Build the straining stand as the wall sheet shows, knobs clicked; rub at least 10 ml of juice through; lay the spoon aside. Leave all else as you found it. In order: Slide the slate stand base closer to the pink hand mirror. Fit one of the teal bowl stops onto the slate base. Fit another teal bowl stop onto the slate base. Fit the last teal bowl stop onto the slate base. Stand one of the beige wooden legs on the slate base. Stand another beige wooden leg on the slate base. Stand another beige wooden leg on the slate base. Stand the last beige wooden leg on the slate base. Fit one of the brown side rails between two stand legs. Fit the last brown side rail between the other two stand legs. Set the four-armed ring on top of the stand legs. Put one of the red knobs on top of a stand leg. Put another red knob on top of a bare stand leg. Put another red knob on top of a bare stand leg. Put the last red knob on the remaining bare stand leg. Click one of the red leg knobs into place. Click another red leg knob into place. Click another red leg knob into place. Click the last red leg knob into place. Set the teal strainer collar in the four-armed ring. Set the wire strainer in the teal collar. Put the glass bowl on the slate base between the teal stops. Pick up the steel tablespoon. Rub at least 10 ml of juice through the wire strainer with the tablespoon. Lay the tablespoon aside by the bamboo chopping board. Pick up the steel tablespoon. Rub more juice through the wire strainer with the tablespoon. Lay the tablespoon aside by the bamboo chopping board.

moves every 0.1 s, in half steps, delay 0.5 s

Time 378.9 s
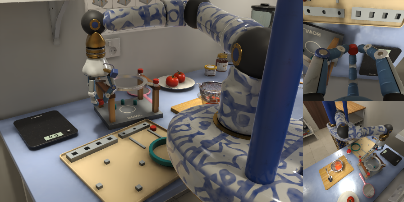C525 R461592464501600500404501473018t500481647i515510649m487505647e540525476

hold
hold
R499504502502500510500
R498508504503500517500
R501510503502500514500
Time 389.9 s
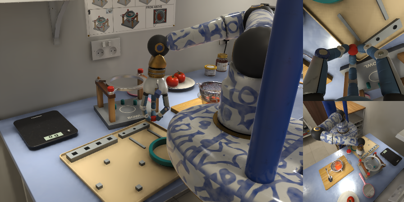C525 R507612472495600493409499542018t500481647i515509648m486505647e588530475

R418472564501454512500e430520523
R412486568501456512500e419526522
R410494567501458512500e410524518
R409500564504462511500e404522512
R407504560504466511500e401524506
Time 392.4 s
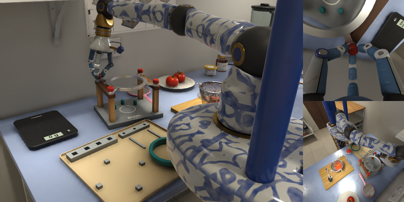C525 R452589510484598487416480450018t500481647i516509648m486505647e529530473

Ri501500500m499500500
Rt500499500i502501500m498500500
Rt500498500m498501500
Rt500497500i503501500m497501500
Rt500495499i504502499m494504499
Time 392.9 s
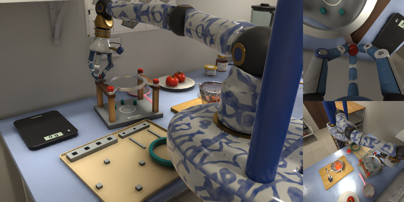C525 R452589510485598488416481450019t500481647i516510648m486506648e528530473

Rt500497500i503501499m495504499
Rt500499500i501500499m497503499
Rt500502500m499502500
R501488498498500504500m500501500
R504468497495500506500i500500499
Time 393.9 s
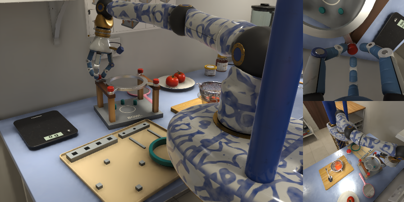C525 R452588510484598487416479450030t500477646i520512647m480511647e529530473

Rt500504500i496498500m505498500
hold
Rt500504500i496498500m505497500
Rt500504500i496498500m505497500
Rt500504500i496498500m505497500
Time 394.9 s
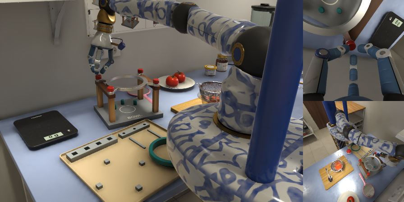C525 R452584510481597485416476451018t500483646i515509647m486508647e531528474

Rt500504500i495498500m504498500
Rt500504500i495497500m503498500
R501504498t500505500
R501512498501500498500t500503498i495497497m505497497
R503516499502500496500t500505498i493496496m508496496
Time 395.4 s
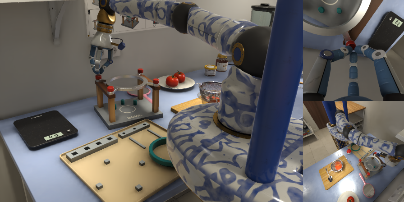C525 R452584510481597485416476451004t500489646i510505647m493504647e531528474

R500518500
R500524500t500509496i487492492m514491492
R500532500t500514492i480488486m521487485
R501534498t500515491i478486484m523485483
R499534497
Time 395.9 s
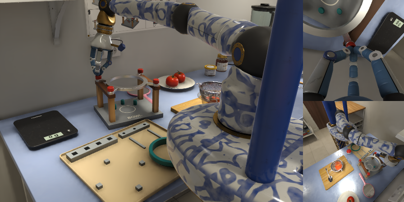C525 R452586510482597485416477451000t500493646i507504648m494504648e531529474

hold
hold
R500514500496500498500e498512499
R504496502e503504499
R527488514500502496500i478487484e517496506
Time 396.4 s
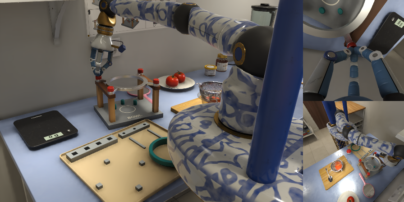C525 R452586510481597486416477451000t500495645i506504647m495505647e531529474

R555484528504506493500
R575488538505508491500t500515491
R584494542508508488500
R587498544509508487500e553488511
R589498545507510486500e548492506
R585500545507512486500e543490504
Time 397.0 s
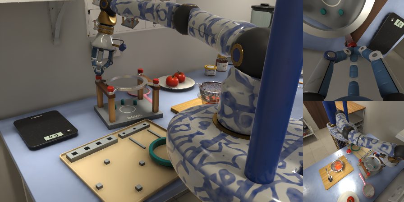C525 R455585511482597486415478451000t500495646i506504647m495504647e533529475

R579502542509512487500t500513493i481489487m519488486e538488504
R564504532508510488500t500506496i490493493m510493493e530494504
R545508523505508491500t500501499i495496497m505497497
R521516511503504495500i496497497
R507524504
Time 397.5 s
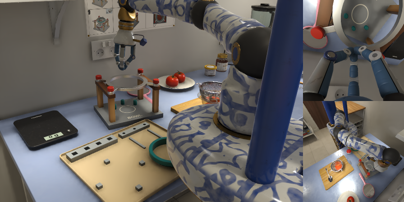C525 R478584523492599494410490458000t500495646i506504647m495504647e548525478

R502526501t500503498
R502534501i495497497
R502534501t500509495i488493493m512494493
R502532501t500515492i480489487m519489487
Rt500516491i479489485m521488485
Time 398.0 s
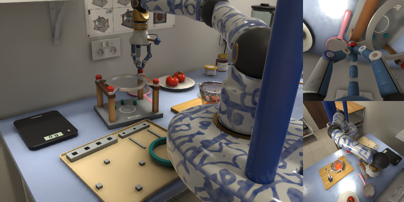C525 R493586531500600500406500465000t500492647i507503647m494504648e555524479

hold
R502528501i479489486
R500510500t500516492m521487486
R502492496
R513484475498502499500i478488486e531492500
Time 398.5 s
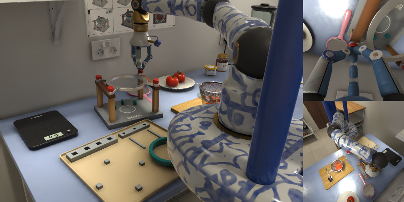C525 R493587531500600501406500465000t500493645i506503646m495503646e555525479

R526482448500506500500i478488485e564484498
R539488428500510500500e581482496
R545494415498512499500e588486490
R546498413498514499500
R542502416497516501500
R536506429497514501500
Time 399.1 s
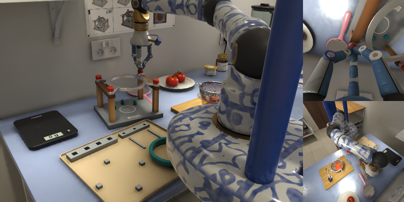C525 R494585529501600500406501466000t500494646i506503647m495503647e558523479

R526508448497510501500t500510494i485492490m515491490e538502490
R514516473t500503498i494497497m506496497
R503524490t500502498i495497497m505497497
R499526497498500499500t500503498i495497497
R500532500t500507497i492496495m508496495
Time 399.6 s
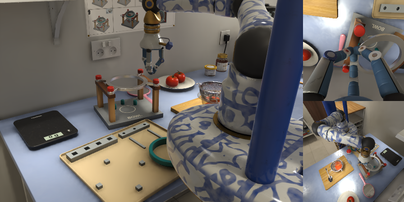C525 R506584507501600501403501477000t500494646i506503647m495503647e580518475

R502532501t500513494i484492490m516492490
Rt500517491i478489485m522488485
R500532500
hold
R500528500t500516491m521487485
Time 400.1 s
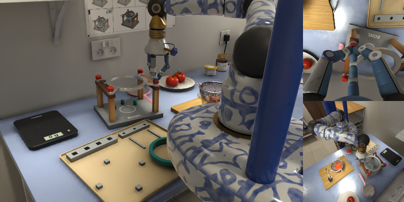C525 R509587500500600501402500482000t500492646i507502646m495503647e586519474

R500512500
R495494497
R473486486498502499500e479496505
R446482473500506500500e459496511
R425488462500508500500e440492512
R415494455500508500500e427492512
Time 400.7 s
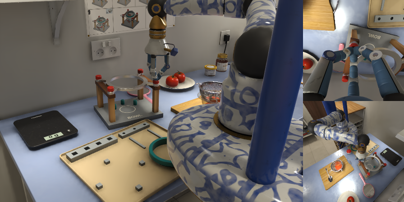C525 R509587500501600501402501482000t500494646i506503646m495503646e586519474

R410498452500510500500e421496510
R410500452500512500500e419498506
R413502454499512502500e420500502
R419504457499510502500t500511495i485492491m515491491e425500498
R435506465502508501500t500503498i494497497m506497497e439504496
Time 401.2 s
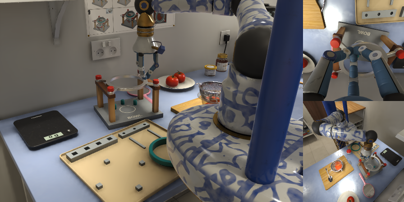C525 R497584493501600500401501486000t500493646i506502646m495503646e577517476

R454506477502506501500t500503499i495498498m505497498
R477514488499504502500t500503498i495497497m505497497
R493524496
R500526500
R503532499t500507496i491496495m509496495
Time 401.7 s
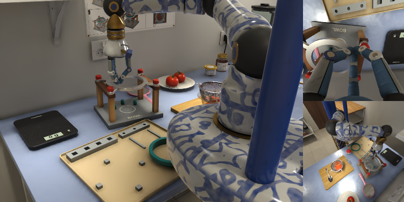C525 R473584481502600500400502496000t500493647i507503647m495503647e555516477

R502534501t500513493i484492490m516491490
Rt500517491i478489485m522488485
hold
hold
R500504500t500516492m521487486e502504501
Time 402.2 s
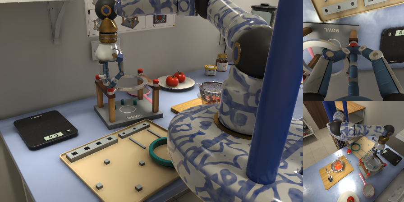C525 R468587479500600500400500499000t500492646i507502646m494503646e549517477

R502478496e503492499
R511460474m521487485e513478497
R524454452t500517490i478489485e522470496
R526470448e524476497
R520484456e517484497
R511492474
R505498491
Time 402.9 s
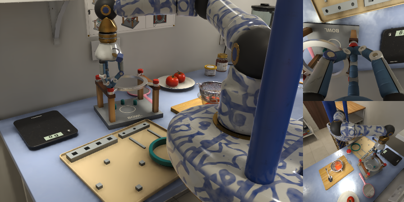C525 R468585479501600500400501499000t500493646i506502646m496503647e549517477

Rt500514492i482490488m518489487
Rt500507496i490495494m510493494
Rt500502498i495498497m504497497
Ri495498497 B498495500
B494486500
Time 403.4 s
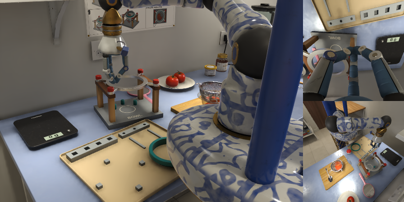C525 R473578468501600501400501499000t500493646i506502647m496503647e554511476

B490477500
Ri495497497 B486470500
B484465500
B482462500
B482461500
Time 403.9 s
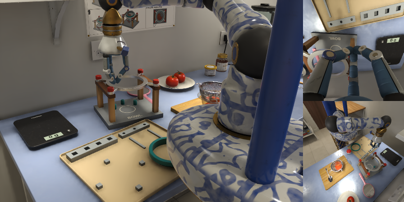C525 R474578468501600500400501499000t500492647i507503647m495503647e554511476

B483463500
B486468501
B489475500
B492482500
Rm504497497
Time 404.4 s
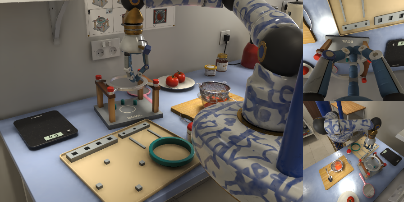C525 R492578473501600500400501499000t500491646i507502647m495503647e572511481

hold
hold
hold
hold
hold
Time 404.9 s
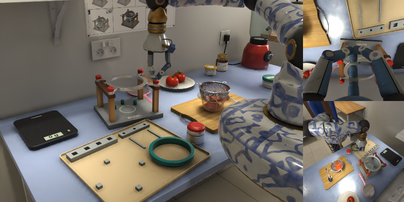C525 R509578478501600500400501499000t500491646i507502647m495503647e589511486

Ri496498498
Rt500487504i512507505m488507505
Rt500443505i550529506m450529506
Rt500411489i578546491m421545491
Rt500422478i572543478m426542478
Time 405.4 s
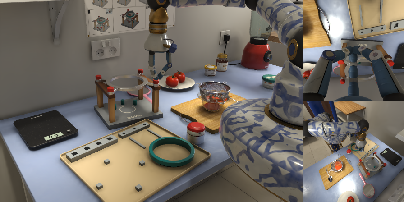C525 R509578478501600500400501499000t500491646i507502647m494503647e589511486

Rt500454477i544526476m455526476
Rt500482486i518511485
Rt500496495i508505491m493505492
Rt500498496i506504493m495503494
Rt500499498
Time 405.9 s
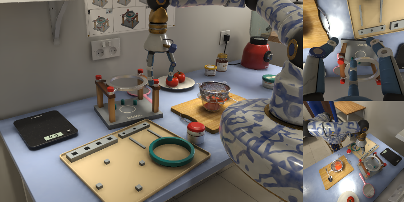C525 R509578478501600500400501499103t500437652i552528655m450529654e589511486

R501500498t500501500i500501498m499500498
R505510480500502500500t500507506i494497503m505497502
R513524457500506500500t500512510i490495505m509495505
R519538431500510500500t500512510e504506502
R525550414500512500500t500512509i495497503m505497503e498512504
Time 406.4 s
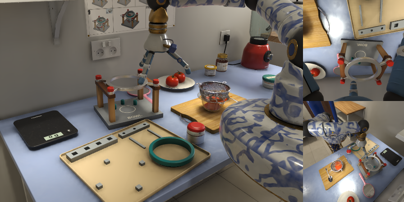C525 R509578478501600500400501499142t500392628i594553632m407554632e589511486

R527554406500512500500t500504503i495497504m507496505e492510503
R528554404498512499500t500504503i496498503m506497504e481512502
R527554402498514499500t500503503i495497504m505497504e472516502
R527556406497514501500t500501500i498499501m502499501e465516498
R525566421497510501500t500506502i491495505m509495505e461524498
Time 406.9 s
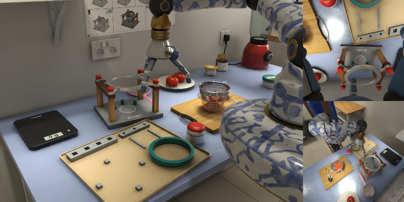C525 R512583468501600500400501503142t500402636i584549637m415549637e590512486

R519574436498508499500t500501501i498499502m501499501e455540500
R511568461t500505502i494496503m506496503e462540499
R505556482t500499499i502501499m497502498e478536500
R503534495t500499499e494524504
hold
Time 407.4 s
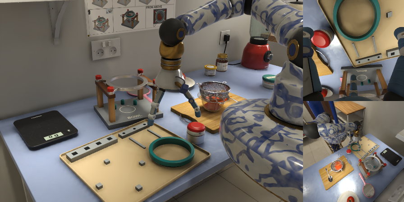C525 R519599442501600501401501516142t500410642i579546641m422545642e583515486

R500500500
Rm499500500
R500500500
R498512499
R496528496
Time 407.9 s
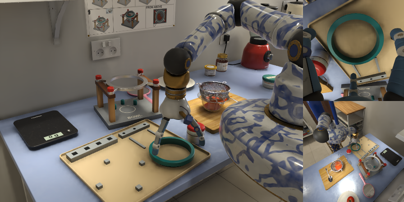C525 R522615433501600500402501519142t500412643i575544643m425543643e575524486

R497532496
R498530499
R500518500
R500506500
hold
hold
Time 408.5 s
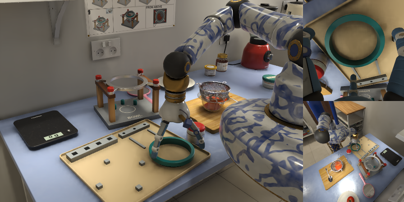C525 R521618432501600500402501519142t500411642i577544643m423544642e574526486

Rt500501501m502500501
Rt500507504i495497503m506497504
Rt500512504i491495504m510494504
Rm510494503
Rt500506501i492495502
Rt500501500m501500500
Rt500496500i492495503m508496503
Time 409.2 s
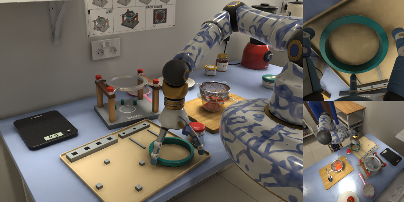C525 R521622432501600500402501519142t500412643i577544643m423544643e573528486

Rt500504502i483491505m518490505
R500498500t500512504i476487505m526485505
R500484500i475487504e504498500
R499466502500502500500i475488504m525489504
R497440510500506500500
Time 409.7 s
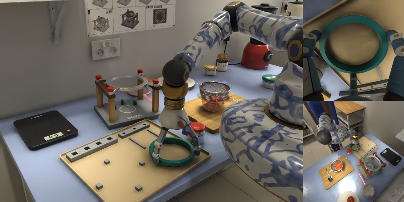C525 R521622432501600500402501519140t500422646i568539646m432539646e573528486

R495416520500508500500e529448501
R491400527500510500500e533442497
R487394534500510500500e537440494
R478398547500512500500e535450493
R472406564500512500500e530460493
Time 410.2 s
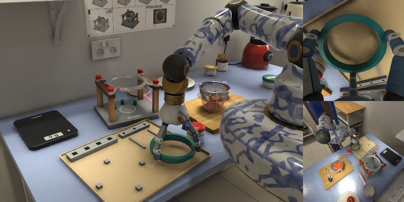C525 R521617432501600500402501521137t500420647i566536647m434536647e574527486

R465424579500514500500e521474495
R457442590500516500500e508488497
R452464599501514498500e494500499
R449482604503512499500e482508500
R447494605502512501500e475514501
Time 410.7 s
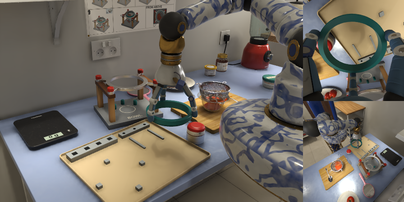C525 R517590443501600500405500530137t500420647i566536647m434536647e583512485

R446500607502512501500e467518499
R444504606502512501500e457520496
R441508603502514501500e445524493
R439514595504512502500e434528489
R436522586504508500500e427532481
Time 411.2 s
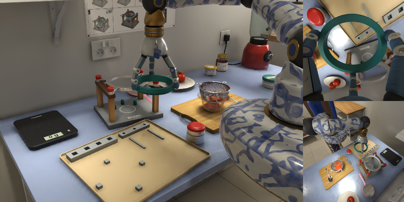C525 R505578469501600500409501542137t500420647i566536647m434536647e584509485

R443522568503506499500e427532476
R454520546
R474512525504502502500
R490506511
hold
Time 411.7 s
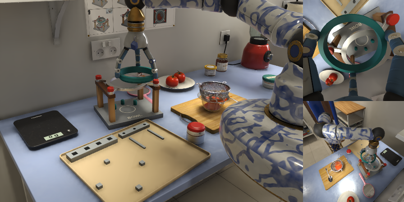C525 R489580496501600499415502552137t500420647i566536647m434536647e570516483

R500500500
hold
R497506501
R496514503
R496518503
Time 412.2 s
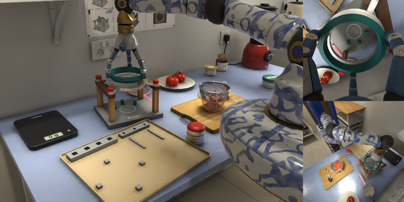C525 R481584505501600499416502554137t500420647i566536647m434536647e557521479

R497518501
R498518499
R500516500
R500510500
hold
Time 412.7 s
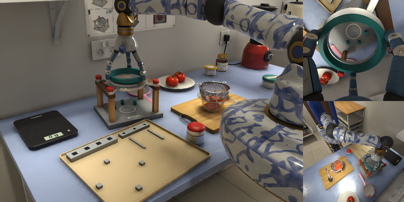C525 R481586505501600500416501554137t500420647i566536647m434536647e557522479

hold
Rt500508502i485493503m515494503
Rt500501501i498499501m502499501
Rt500499500i501500500m499500500
Rt500499500i501501500m499501500
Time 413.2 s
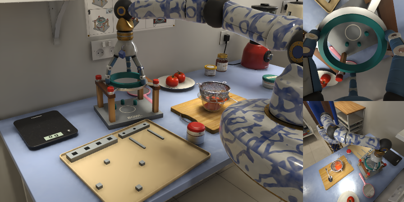C525 R480590505501600500416501554137t500420647i566536647m434536647e556524479

Rt500499500i501501500m499501500
Rt500498500i502501501m498501501
Rt500496498i504503499m496503499
Rt500498499i503504499m497503499
Rm498503498
Rt500501500i501502499
Ri501501499m499502499
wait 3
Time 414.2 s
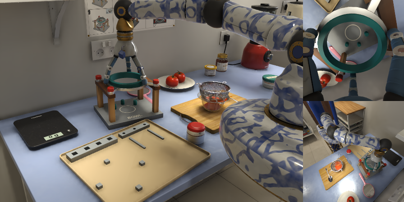C525 R480590505501600500416501554142t500415645i572540646m428540646e556524479

R502490501
R502468501
R511452501
R534456499e538474514
R563468503e573478528
R594484505e601480535
R612496505e616480532
